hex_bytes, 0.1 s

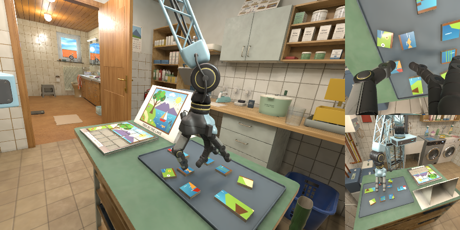R 91 284 474, -1 100 0, 91 1 41, 33, tips 0 -29 176, 30 121 160, 0 27 178, -30 125 157. Base. Camera 363, 2 26 97, 100 -8 0

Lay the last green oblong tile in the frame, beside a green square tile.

6AD8908218037F274FC7E800800800800800800800800800800800800800800800
